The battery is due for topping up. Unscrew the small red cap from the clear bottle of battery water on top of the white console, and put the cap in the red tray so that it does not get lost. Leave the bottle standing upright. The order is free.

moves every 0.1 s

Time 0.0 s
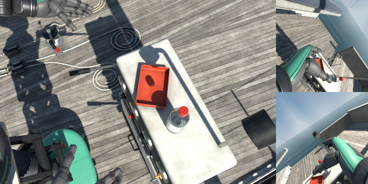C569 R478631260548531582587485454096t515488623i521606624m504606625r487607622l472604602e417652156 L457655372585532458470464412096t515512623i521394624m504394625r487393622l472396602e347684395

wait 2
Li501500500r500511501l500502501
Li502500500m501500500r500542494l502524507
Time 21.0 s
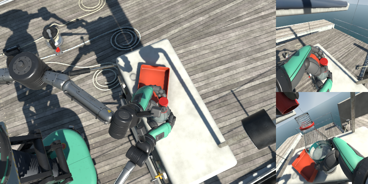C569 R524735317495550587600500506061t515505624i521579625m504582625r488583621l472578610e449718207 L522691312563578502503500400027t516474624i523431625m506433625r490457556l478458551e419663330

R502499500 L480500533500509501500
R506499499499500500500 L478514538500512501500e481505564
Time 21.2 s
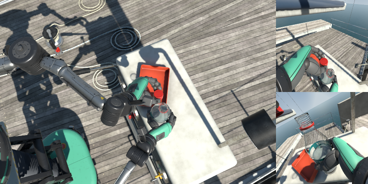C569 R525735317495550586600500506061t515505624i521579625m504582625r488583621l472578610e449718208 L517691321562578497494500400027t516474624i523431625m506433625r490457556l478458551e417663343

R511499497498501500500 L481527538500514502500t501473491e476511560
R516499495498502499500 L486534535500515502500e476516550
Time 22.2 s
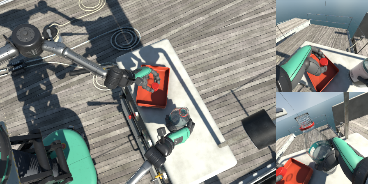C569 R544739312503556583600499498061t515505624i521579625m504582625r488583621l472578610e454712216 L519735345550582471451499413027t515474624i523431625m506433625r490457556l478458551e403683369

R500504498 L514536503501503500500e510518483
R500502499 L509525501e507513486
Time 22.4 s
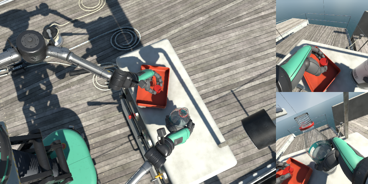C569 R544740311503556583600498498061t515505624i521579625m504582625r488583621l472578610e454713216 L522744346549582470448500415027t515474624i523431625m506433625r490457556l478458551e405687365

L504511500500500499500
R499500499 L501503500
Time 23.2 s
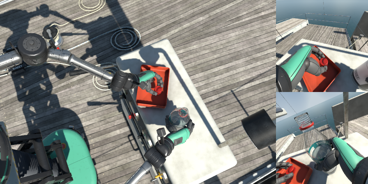C569 R544740311503556583600498497061t516505624i521579625m504582625r488583621l472578610e454713216 L523747346549582470448500415027t515474624i523431625m506433625r490457556l478458551e406688363

L501499499
hold
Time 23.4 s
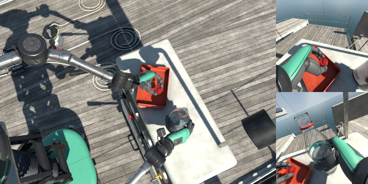C569 R544740311503556583600498497061t516505624i521579625m504582625r488583621l472578610e454713216 L523747345549582470448500415027t515474624i523431625m506433625r490457556l478458551e406688363

Lt500473491
hold
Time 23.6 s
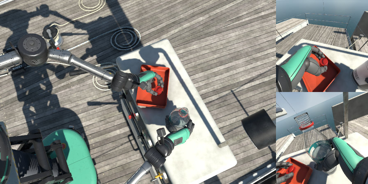C569 R544740311503556583600498497061t516505624i521579625m504581625r488583621l472578610e454713216 L523747345549582470448500415027t514474624i523431625m506432625r490457556l478458551e407688363

R500501500t500514500i500492499m500495499r500498500 L498504499
R500500499t499500500i500499500m500499500r500500501l499500500 L497512497
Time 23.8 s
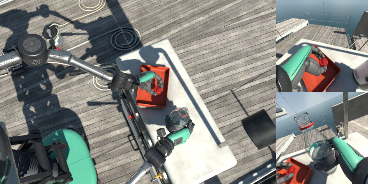C569 R544740311503556583600498497062t516504624i521579625m504582625r488583621l472578610e454713216 L523748345549582470448500415027t513474624i523432625m506432625r490457556l478458551e406689363

Rt500499500i500501500m500501500r500501500l500501500 L496519496
R500499499t500499500i500502500m500502500r500502500l500502500 L497522497
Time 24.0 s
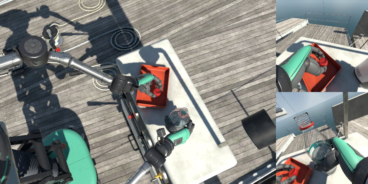C569 R544740311503556583600498497065t516501624i521581625m504583626r488584622l472579610e454713216 L522752344549582470448500415027t513474624i523432625m506432625r490457556l478458551e406691362

R500499498t500499500i500502500m500502500r500503499l500503500 L499521498t504473491i499513496
R500498498t500499500i500502500m500503500r500503500l500504500 L500516499
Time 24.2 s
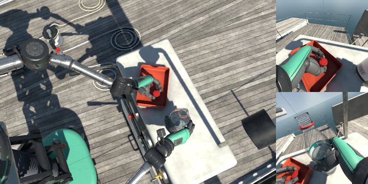C569 R544740311503556582600498497067t516501624i521582625m504584626r488586621l472580610e454713216 L522757344549582470448500415027t513474624i524432625m506432625r490457556l478458551e406693361

R500498498t499494500i500513500m500510500r500509500l501509500 L499511500t502486497i499507499m500507498
R500497498t499490500i500516500m500515500r500511500l501514497 L499506500t499500500i499500500m500500501
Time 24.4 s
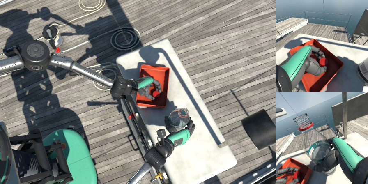C569 R544740310503556582600498497078t516497624i521589626m504590626r488591622l472587610e454713215 L522759344549582470448500415028t514475624i524432625m506432625r490457556l478458551e406695360

R500497497t499486498i500519499m500518500r500513500l501515495 L500503500t499501500i499499500m500499500
R500497496t499488496i500513498m500514499r500513500l500514493 L500502500t499501500i500498500m500498500
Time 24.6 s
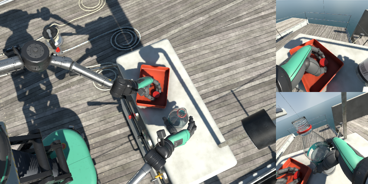C569 R544739310503556582600498497094t515490623i521598625m504599626r487597621l473592608e454712215 L522759344550581470448500415030t513477625i523431625m506432625r490457556l478458551e407695360

Rt500492496i500507499 Lt500500499i500497500m500497500
R500500499t500499500r500506500l499508496 Lt500501499i500497500m500496500
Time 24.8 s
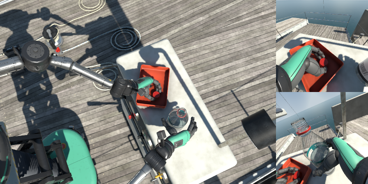C569 R544739309503556583600498497096t515483620i521606624m504606625r487606622l473600605e454712214 L522759344549582470448500415032t513477624i523429625m506431624r490457556l478458551e407695360

R500500500t500504502i500501500r500502500 Lt501508500i500492500m500489501r500501502l500501501
Rl499504498 Lt502509500i500494500m500487501r500502506l501503503
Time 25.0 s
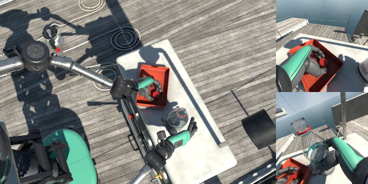C569 R544739309503556583600498497096t515484622i521606624m504607625r487607622l472603603e454712214 L522759344549582470448500415036t513479624i523427625m506429624r490457557l478459552e407695360

Lt502506500m500488501r500501505l501502505
R500499499 Lt501501500m500491501r500501503l500501503
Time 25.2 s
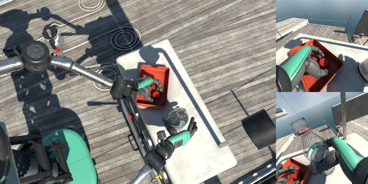C569 R544739309503556583600498498096t515487623i521606624m504607625r487607622l472604602e454712214 L522759344549582470448500415048t515485624i523423625m507421625r490459561l479461555e407695360

R500497496 Lr500500502l500500502
R500494492 L500500500r500500502l500500502
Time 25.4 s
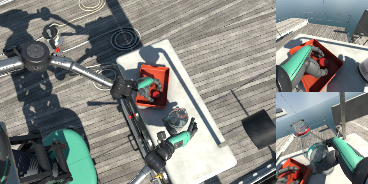C569 R544738308503556583600498497096t515488623i521606624m504607625r487607622l472604602e454712213 L522759344549582470448500415048t515484624i523423625m507419625r490459562l478461556e407695360

R499489485 L499494500m499497501r500500502e501493503
R499485478 L498486500r500500502
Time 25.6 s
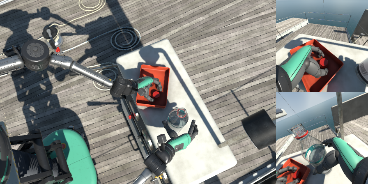C569 R544736305503556583600498497096t515488623i521606624m504607625r487607622l472604602e454712210 L522758344549582470448500415049t515484624i523423625m506417626r490459563l478461557e407694361

R499480473 L494473499m500504500r500500502l501500502
R499477470 L486464498m500505500
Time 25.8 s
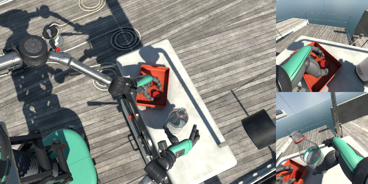C569 R544732299503556583600498497096t515488623i521606624m504607625r487607622l472604602e453711204 L521753344549582470448500415049t515484624i523423625m506417626r490459564l478461558e406691363

R499476469 L474459497m500505500
R498477471 L468461496r500501501l500500501e480477529
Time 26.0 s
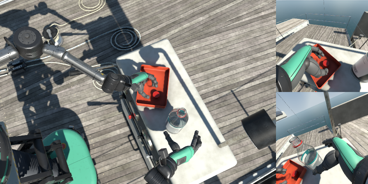C569 R544726291503556582600498497096t515488623i521606624m504607625r487607622l472604602e453708198 L514742343550582470448500414047t515484624i523423625m506422626r490459565l479461559e402688370

R498482477 L472468496e483481522
R499488484 L481478497
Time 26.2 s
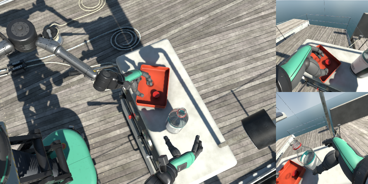C569 R543722286503556583600498497096t515488623i521606624m504607625r487607622l472605602e452706194 L508736342550581470448500414047t515484624i523423625m506422626r490460566l479461560e398683375

R500495493 L491490498
hold
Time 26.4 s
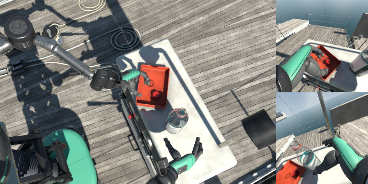C569 R543721285503556583600498497096t515488623i521606624m504607625r487607622l472605602e451706192 L507735342549582470448500415047t515484624i523423625m506422626r490460566l479461560e396682376

R501500501 L500500501
L500499501
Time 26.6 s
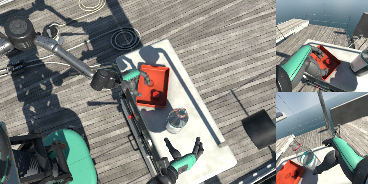C569 R543722285503556583600498497096t515488623i521606624m504607625r487607622l472605602e451706192 L507735342549582470448500415047t515484624i523423625m506422626r490460566l479461560e396682377

hold
hold
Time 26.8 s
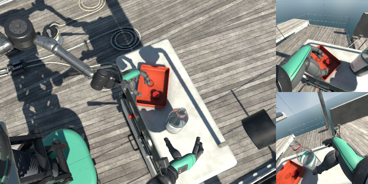C569 R543721285503556583600498497096t515488623i521606624m504607625r487607622l472605602e452706192 L507734342549582470448500415047t515484624i523423625m506422626r490460566l479461560e396682377

hold
hold
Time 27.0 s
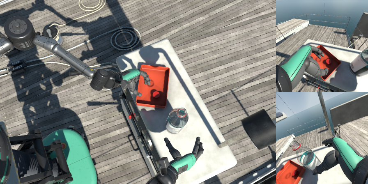C569 R543721285503556583600498497096t515488623i521606624m504607625r487607622l472605602e452706192 L507734342549582470448500415047t515484624i523423625m506422626r490460566l479461560e396682377

hold
hold
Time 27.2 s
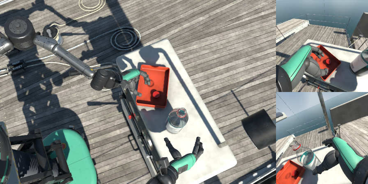C569 R543721285503556583600498497096t515488623i521606624m504607625r487607622l472605602e452706192 L507734342549582470448500415047t515484624i523423625m506422626r490460566l479461560e396682377

hold
hold
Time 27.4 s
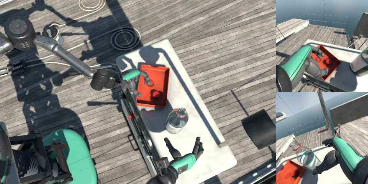C569 R543721285503556583600498497096t515488623i521606624m504607625r487607622l472605602e452706192 L507734342549582470448500415047t515484624i523423625m506422626r490460566l479461560e396682377

done
